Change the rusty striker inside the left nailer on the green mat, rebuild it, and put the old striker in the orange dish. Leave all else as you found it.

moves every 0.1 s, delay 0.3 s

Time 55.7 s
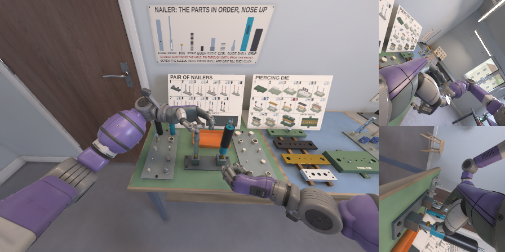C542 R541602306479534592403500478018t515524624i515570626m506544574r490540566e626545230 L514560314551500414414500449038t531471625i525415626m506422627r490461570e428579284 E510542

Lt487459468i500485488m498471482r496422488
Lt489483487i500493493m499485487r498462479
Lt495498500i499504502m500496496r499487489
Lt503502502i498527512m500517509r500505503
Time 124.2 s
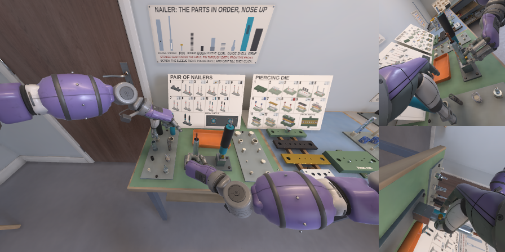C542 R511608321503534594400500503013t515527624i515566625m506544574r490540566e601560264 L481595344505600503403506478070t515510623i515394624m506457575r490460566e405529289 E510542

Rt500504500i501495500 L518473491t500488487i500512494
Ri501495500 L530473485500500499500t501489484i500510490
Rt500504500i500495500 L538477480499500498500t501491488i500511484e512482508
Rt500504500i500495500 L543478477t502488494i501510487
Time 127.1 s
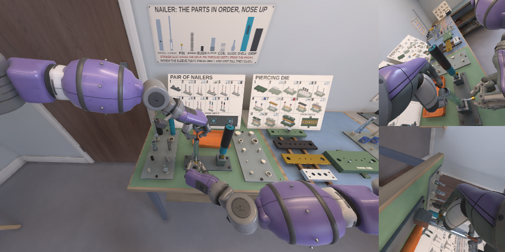C542 R511608313503534594400500503000t515536624i516557625m507544563r490542556e603561262 L512586327509600502403509477000t518464607i519443608m506457575r490460566e418519297 E510542

Lt500499498i500502498m500500498r500500498
Lt500498498i500502498m500500497r500500497
L500499500t501496499i501503499m500500497
L500498500m500500497r500500497
L500494500m500500497r500500497
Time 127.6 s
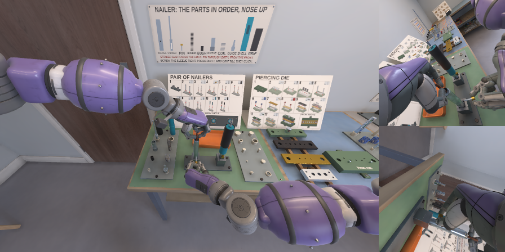C542 R511608314503534594400500503000t515536624i516557625m507544563r490542556e603561262 L512586327509600502403509477000t517465606i519446607m506457574r490460565e418519297 E510542

L500488500i500503499m500500497
L500478500i500504498m500500497r500500497
L500467500t500496498m500500497r500499498e497485495
L500458500e498480494
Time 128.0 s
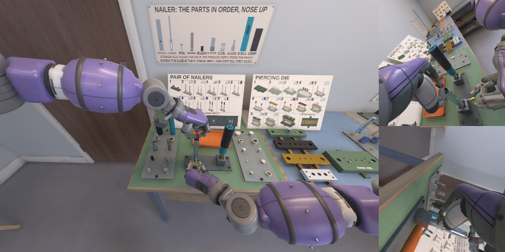C542 R511608313503534594400500503000t515536624i516557625m507544563r490542556e603561262 L512584327509600502403509477000t518464606i519446608m506457570r490460561e418518297 E510542

L500454500
L500453500m500499499r500499499
L500454501
L500459503e502485496
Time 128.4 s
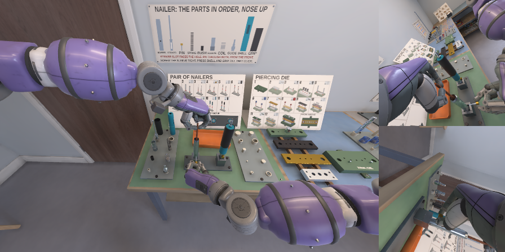C542 R511608313503534594400500503000t515536624i516557625m507544563r490542556e603561262 L512570327509600502403509477000t517463606i519447608m506457566r490459559e417511294 E510542

L500470508e506487499
L501482513500496500500e506490500
L501496516500490500500
L501510520500486500500
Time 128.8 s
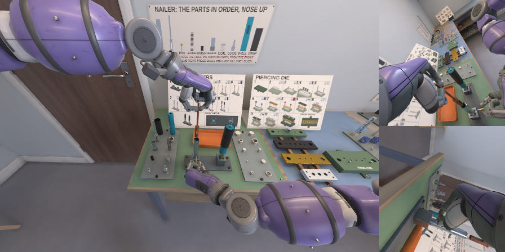C542 R511608313503534594400500503000t515536624i516557625m507544563r490542556e603561262 L512552328509600502403509477000t517463606i519447608m506456566r490458558e417505293 E510542

L501520526500483500500
L501527532500481500500
L501530535501480500500
L501530535501480500500e519499509
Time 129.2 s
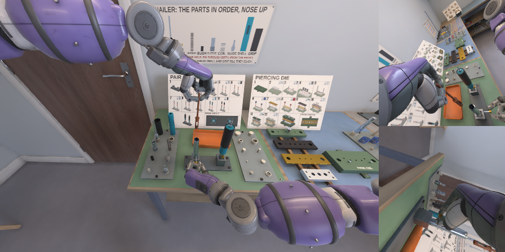C542 R511608314503534594400500503000t515536624i516557625m507544563r490542556e603561262 L513552336508600503407509463000t517463606i519447608m506456566r490458558e420504294 E510542

L502530535501480500500e522498509
L502530536501480500500e525503511
L501530535501481500500e526507512
L501528534501481500500e526508511
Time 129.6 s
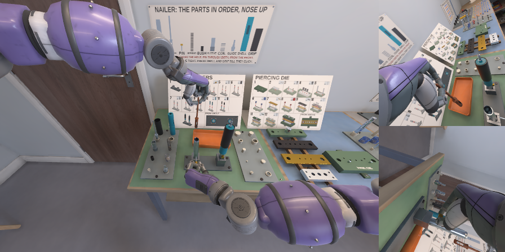C542 R511608314503534594400500503000t515536624i516557625m507544563r490542556e603561262 L513565350507600505421509439000t517463606i519447608m506456566r490458558e428504298 E510542

L501526532501480500500e526511511
L501527527501483500500e520521511
L501527521501489500500e513525509
L500526514501494500500e511521508
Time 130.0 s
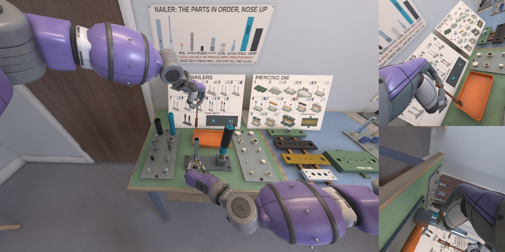C542 R511608314503534594400500503000t515536624i516557625m507544563r490542556e603561262 L514575363506600507438509422000t517463606i519447608m506456566r490458558e436507301 E510542

L500520507e507513504
L500513502e504506502
L500507500e502503501
Le500500500
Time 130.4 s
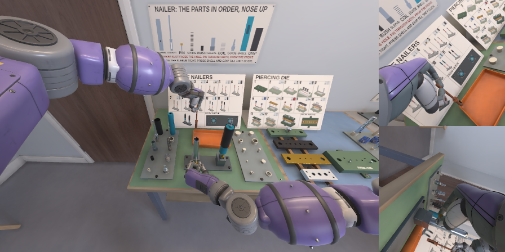C542 R511608314503534594400500503000t515536624i516557625m507544563r490542556e603561262 L514587372504600508453509412000t517463606i519447608m506456566r490458558e443516305 E510542

hold
hold
L500505500
L501513500
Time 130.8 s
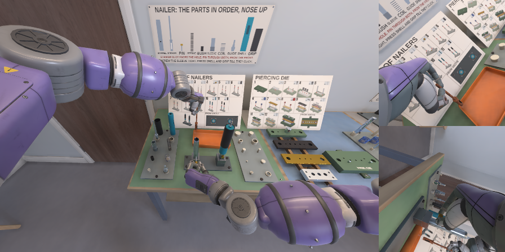C542 R511608314503534594400500503000t515536624i516557625m507544563r490542556e603561262 L514589373504600508453509412000t517463606i519447608m506456566r490458558e444517305 E510542

L502519499
L503521498
L507517496
L512510495
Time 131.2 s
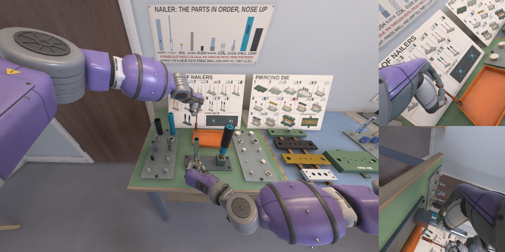C542 R511608313503534594400500503000t515536624i516557625m507544563r490542556e603561262 L514593372504600508453509412000t517463606i519447608m506456566r490458558e445519306 E510542

L519505493498499500500
L524505491496499501500e522501502
L527508491494500502500e528503502
L529510493492500502500t502497499
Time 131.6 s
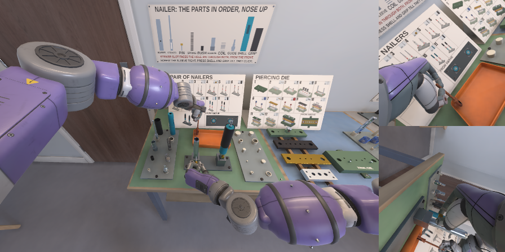C542 R511608313503534594400500503000t515536624i516557625m507544563r490542556e603561262 L518599371504600508453509412000t517463606i519447608m506456566r490458558e448523307 E510542

L529514493491500502500e529521501
L526517493491500502500e527524499
L523521493491500502500e528525497
L522522493491499502500
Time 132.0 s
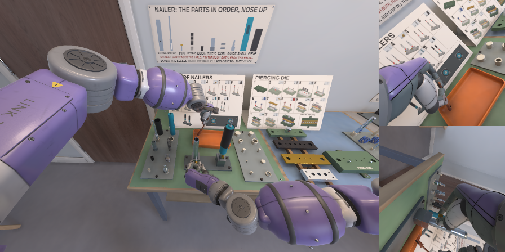C542 R511608314503534594400500503000t515536624i516557625m507544563r490542556e603561262 L529602367502600498454499411000t518464606i519447608m506456566r490458558e460527307 E510542

L519524492491499502500
L516525492491499501500
L511526491492500501500
L508525491493500502500
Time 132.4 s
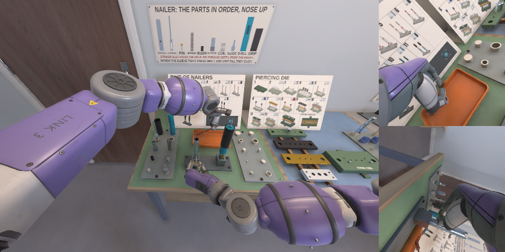C542 R511608313503534594400500503000t515536624i516557625m507544563r490542556e603561262 L539611363499599485455486412000t519464606i519447608m506456566r490458558e473537305 E510542

L505520493494499502500
L502514495496499501500
L500508497
L500503499499500500500
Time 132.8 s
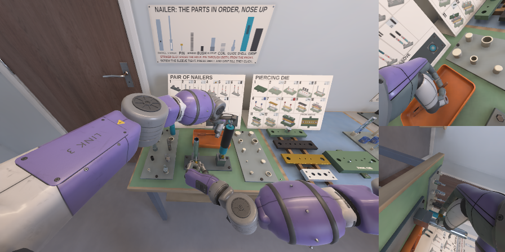C542 R511608313503534594400500503000t515536624i516557625m507544563r490542556e603561262 L543621359496596473455474414000t519464606i519447608m506456566r490458558e483547301 E510542

hold
hold
Lt499497499i500503499e499503499
L500499500t500499500i500501500
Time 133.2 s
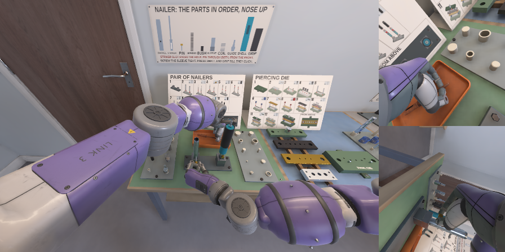C542 R511608314503534594400500503000t515536624i516557625m507544563r490542556e603561262 L543624358496595470456471415000t519464606i519447608m506456566r490458558e485549299 E510542

L499499500t500501500i500499500
L500498501t501502500
L500498501i500498499
L500497500t500503500i499496500m500500501r500500501e497503501
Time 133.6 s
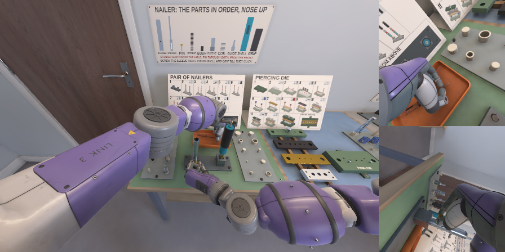C542 R511608314503534594400500503000t515536624i516557625m507544563r490542556e603561262 L543624358496595470456471415000t518464606i519447608m506456566r490458558e485550299 E510542

L500493499t499505500i499492500m500500502r500501504e492501503
L498487500t499503500i499493500r500501505e488496506
L490478501m500502505r500501505
L481474500500502500500t499500500m500500506r500501504
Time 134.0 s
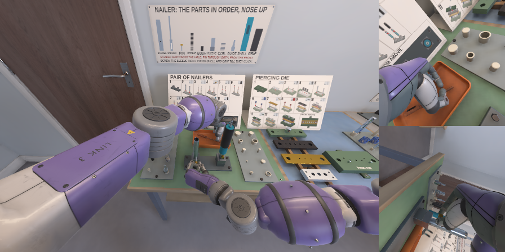C542 R511608314503534594400500503000t515536624i516557625m507544563r490542556e603561262 L543623358496595470456471415001t519466606i519444608m506456566r490458558e485550299 E510542

L474478500503507498500m500500506
L469483500505513496500m500500502
L460484499505516495500m500500502r500500501
L453482499505516495500
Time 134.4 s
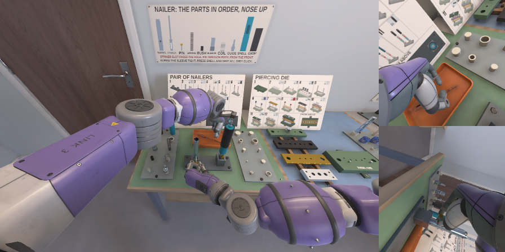C542 R511608313503534594400500503000t515536624i516557625m507544563r490542556e603561262 L538614358496596471454472416007t518469606i518437608m506457572r490460565e470545305 E510542

L449480500505516496500e440491496
L449480500505516496500e445491492
L448480500505517495500e447494488
L448481500505517495500
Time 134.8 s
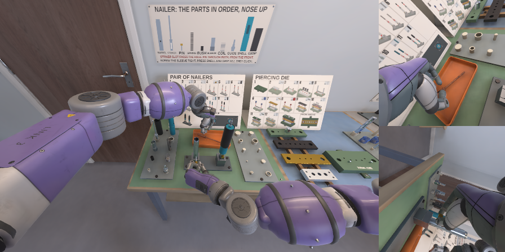C542 R511608313503534594400500503000t515536624i516557625m507544563r490542556e603561262 L521606358497598481435483426007t517469606i518437608m507457574r490460566e444542306 E510542

L448481500505516496500
L448480500505516496500
L448480500505516495500
L448481500506517495500
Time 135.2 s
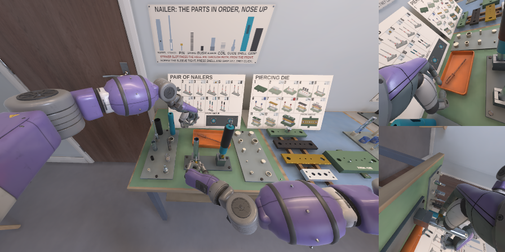C542 R511608313503534594400500503000t515536624i516557625m507544563r490542556e603561262 L500598359499599490419493442007t517469606i518437608m507457574r490460566e424540300 E510542

L456484500506516495500e478498486
L464488500505516496500
L470494501504512497500
L473503501502507498500
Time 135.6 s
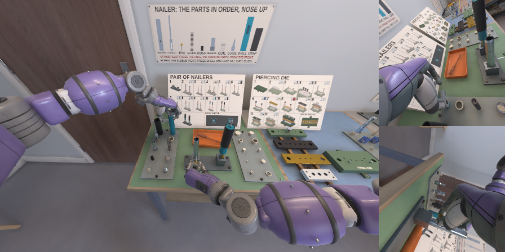C542 R511608313503534594400500503000t515536624i516557625m507544563r490542556e603561262 L479590359505600498407504462007t517469606i518437608m507457574r490460566e410540292 E510542

L479515501501503499500
L486526500
L494525500
L499518500
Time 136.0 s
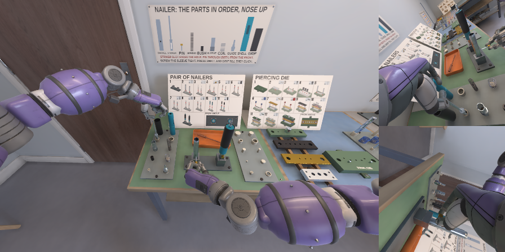C542 R511608313503534594400500503000t515536624i516557625m507544563r490542556e603561262 L468588359509600502403509476007t517469606i518437608m507457574r490460566e407541290 E510542

L501509500
L500504500
hold
hold
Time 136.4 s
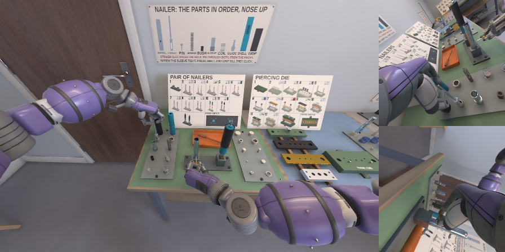C542 R511608313503534594400500503000t515536624i516557625m507544563r490542556e603561262 L464598359509600502403509477007t517469606i518437608m507457574r490460566e407546289 E510542

Lt500497500i500503500
Lt500495500i501505500
hold
Li501505500
Li500505500
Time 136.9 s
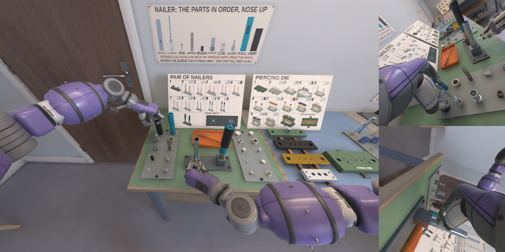C542 R511608314503534594400500503000t515536624i516557625m507544563r490542556e603561262 L464598359509600502403509477003t517467606i518439608m507457574r490460566e407546289 E510542

Lt500499500i500505500
Lt500498500i500505500
Lt500501499i500501499
Lt501498498i501503498m500500497r500500498
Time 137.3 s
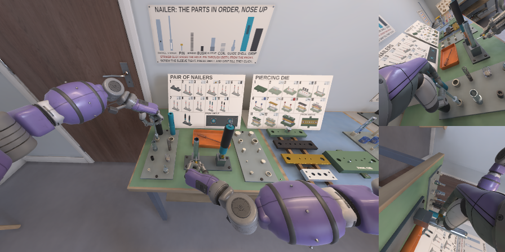C542 R511608314503534594400500503000t515536624i516557625m507544563r490542556e603561262 L464598359509600502403509477000t517464606i519445608m507456574r490460566e407546289 E510542

Lr500500497
Lt501496498i501503498m500500497
L500498500m500500497r500500497
L500496500t500497499m500500497r500500497
L500491500i500503499m500500497
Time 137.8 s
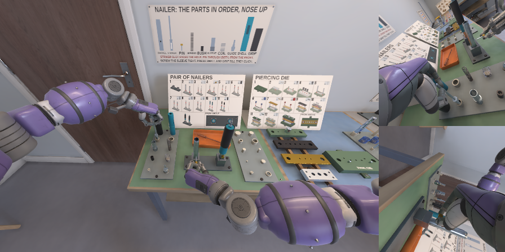C542 R511608313503534594400500503000t515536624i516557625m507544563r490542556e603561262 L464598359509600502403509477000t518464606i519447608m507456572r490460564e407546289 E510542

L500486500m500500497r500500497
L500474500e498487502
L502464499t500496499m500500497r500499498e497483501
L508456495e496480500
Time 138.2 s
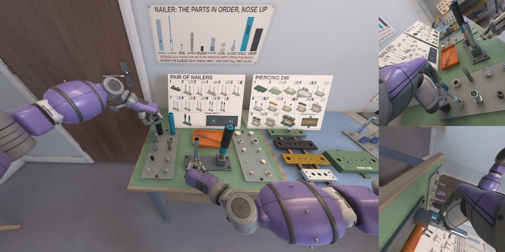C542 R511608313503534594400500503000t515536624i516557625m507544563r490542556e603561262 L464596359509600502403509477000t518464606i519447608m507456568r490460561e407544289 E510542

L516457489
L526461483
L534469478
L539474474
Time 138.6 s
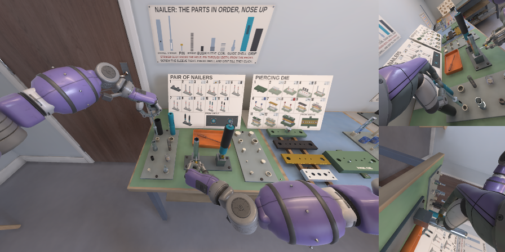C542 R511608313503534594400500503000t515536624i516557625m507544563r490542556e603561262 L466581358509600502403509477000t517463606i519447608m507456565r490459558e405537289 E510542

L541475473
L540477474e507488506
L540477474e511486509
L540477474e513487510
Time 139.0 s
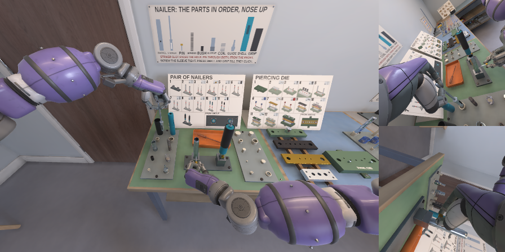C542 R511608314503534594400500503000t515536624i516557625m507544563r490542556e603561262 L480568349509600503403509477000t517463606i519447608m507456565r490459558e406533289 E510542

L540477473e515487511
L538477474e515486510
L535480477
L528489482
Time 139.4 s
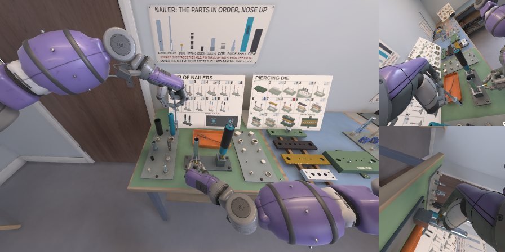C542 R511608314503534594400500503000t515536624i516557625m507544563r490542556e603561262 L497558338509600502403509477000t517463606i519447608m507456565r490459558e411527293 E510542

L520501487
L510509493
L504511497
L500508499
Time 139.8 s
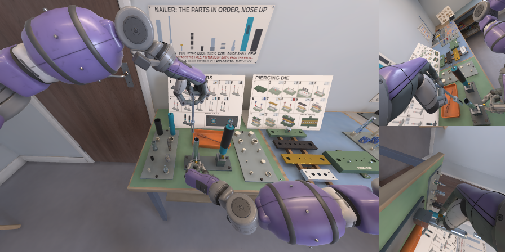C542 R511608314503534594400500503000t515536624i516557625m507544563r490542556e603561262 L510552329509600502403509477000t517463606i519447608m507456565r490459558e416524297 E510542

hold
L500501500500501500500
hold
hold
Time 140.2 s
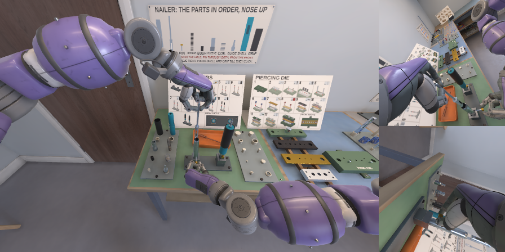C542 R511608314503534594400500503000t515536624i516557625m507544563r490542556e603561262 L512556327509600502403509477000t517463606i519447608m507456565r490459558e416525297 E510542

L500502500
L499505500499500499500
L499509500
L500511500
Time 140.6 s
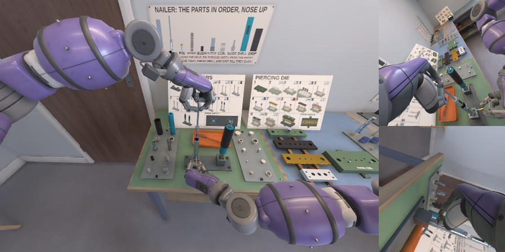C542 R511608314503534594400500503000t515536624i516557625m507544563r490542556e603561262 L512556327509600502403509478000t517463606i519447608m507456565r490459558e417526297 E510542

L500515500
L500519500
L500526500e498508499
L500531500
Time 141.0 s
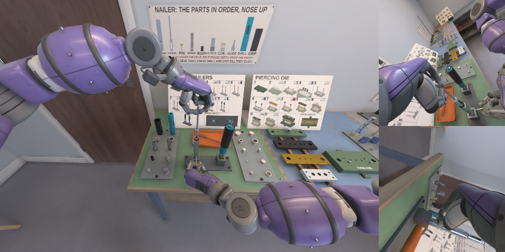C542 R511608314503534594400500503000t515536624i516557625m507544563r490542556e603561262 L512560327510600501403510478000t517463606i519447608m507456565r490459558e416528297 E510542

L500534500
L500535500
L500533500
L500529500
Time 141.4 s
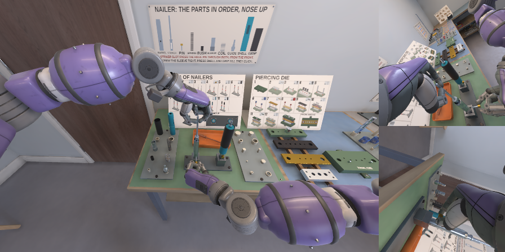C542 R511608313503534594400500503000t515536624i516557625m507544563r490542556e603561262 L512571327510600501403510478000t517463606i519447608m507456565r490459558e415533296 E510542

L500520500
L500513500
hold
hold
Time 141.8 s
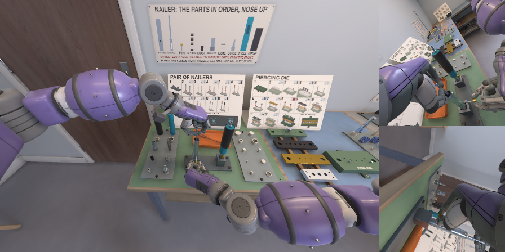C542 R511608313503534594400500503000t515536624i516557625m507544563r490542556e603561262 L512584327510600501403510478000t517463606i519447608m507456565r490459558e415539295 E510542

hold
R499500503 Lt500498499i500502499
R498500505 L500500500t500499500i500501500
R499500507 Lt500501500i500499500
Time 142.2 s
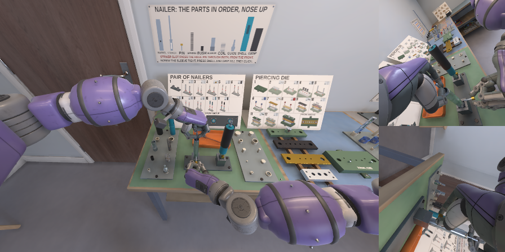C542 R511608313503534594400500503000t515536624i516557625m507544563r490542556e603561262 L512586327510600501403510478000t517463606i519447608m507456565r490459558e415539295 E510542

R500500506 Lt500502500i500498500
R500500504 Lt500503500i500497500
Lt500503500i499497500
Lt500506500i499492499m500500503r500501503
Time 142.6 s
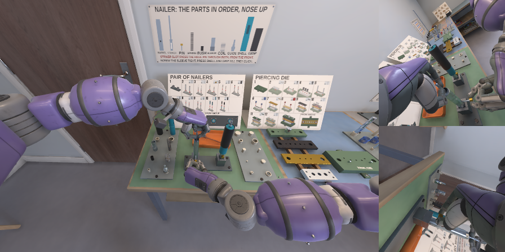C542 R511608316503534594400500503000t515536624i516557625m507544563r490542556e602561263 L512586327510600501403510478000t517465607i519445609m507456565r490459558e415539295 E510542

L500499500t500503500m500500506r500501505
L500498500m500500506r500501506
L500497500m500500506
L499495500500500501500r500500503
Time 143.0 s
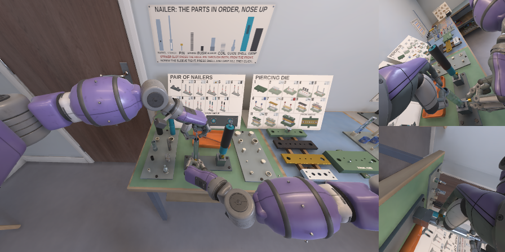C542 R511608316503534594400500503000t515536624i516557625m507544563r490542556e602561263 L512586327510600501403510478007t517470606i518438608m507457568r490460561e415539295 E510542

L498491500e498490500
L497483500500500501500e498487500
L496475500500499502500
L495472500
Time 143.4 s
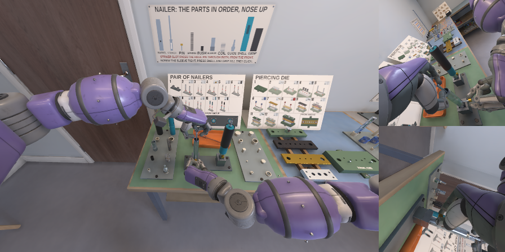C542 R511608316503534594400500503000t515536624i516557625m507544563r490542556e602561263 L512584327509600501403509478008t517469606i518436608m507457574r490460566e415538296 E510542

L495473500500500502500
L496479500
L498486501500500502500
hold
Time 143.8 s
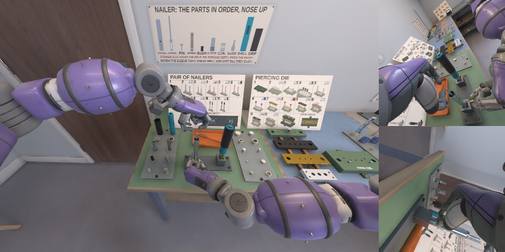C542 R511608316503534594400500503000t515536624i516557625m507544563r490542556e602561263 L510573327507600501403507477008t517469606i518436608m507457574r490460566e414532296 E510542

L500498500
hold
hold
hold
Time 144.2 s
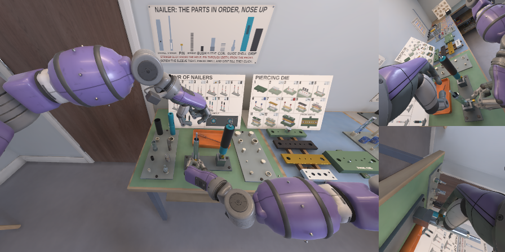C542 R511608316503534594400500503000t515536624i516557625m507544563r490542556e602561263 L509570327505600501403505477008t517469606i518436608m507457574r490460566e415531296 E510542

Lt501503504i499496506m499500505
Lt501514514i499484515m499497521
Lt500529518i501469517m498476542
Lt500536512i504467510m500445545
Lt499528503i505478502m499449530
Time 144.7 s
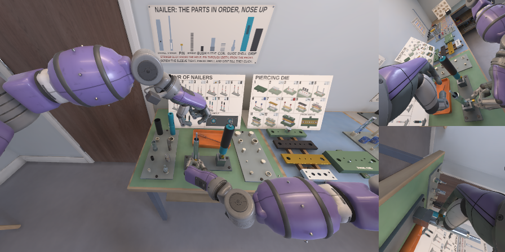C542 R511608316503534594400500503000t515536624i516557625m507544563r490542556e602561263 L509570327505600501403505477014t518473612i517431615m506457580r490460566e415531296 E510542

Lt498516499i506489499m502462509
Lt498507499i504494499m501481500
hold
Lt499501500
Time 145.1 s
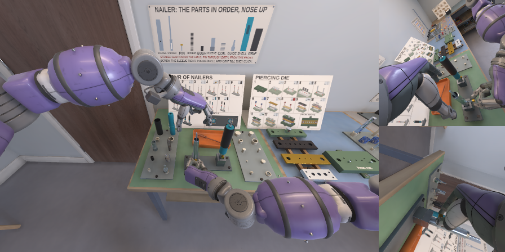C542 R511608316503534594400500503000t515536624i516557625m507544563r490542556e602561263 L509570327505600501403505477094t517509624i522398625m505404626r490460566e415531296 E510542

R500500501 L499500501t499497501i500506501m500505500
R500500504 L495502503t499491501i500512501m500512500
R500500507 L489504506t500487501i500512501m500512500
R500500509 L481509511t500488500i500512500m500512500
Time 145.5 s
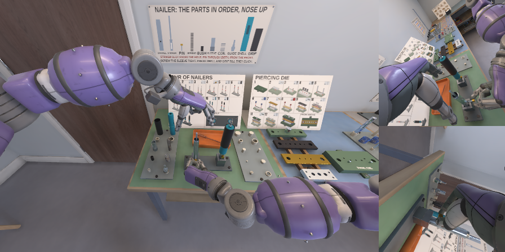C542 R511608316503534594400500503000t515536624i516557625m507544563r490542556e602561263 L509570327505600501403505477096t515512623i524394624m506394625r490460566e415531296 E510542

R500500509 L473515515t500489500i500512500m500512500
R500500508e498496504 L469523518t500488500i500511500m500512500
R500500507e498496504 L467529519t500486500i500511500m501512500
L469536518t500488500i500512500m501512500
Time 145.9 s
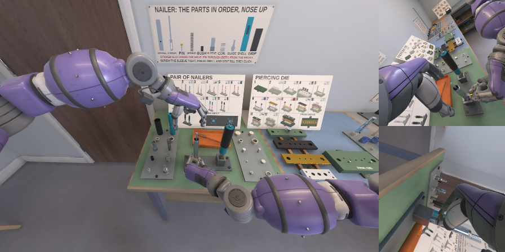C542 R511608320503534594400500503000t515536624i516557625m507544563r490542556e601560264 L502573332505600501403505477071t515497624i524412626m506411625r490460566e411533293 E510542

R500500502 L472539516t500490500i500512500m500512500
L475541514500500500500t500491500i500506500m500510500e495513494
L477541513t500492500i500506500m500505500
L482538511t500497500i500503500m500503500
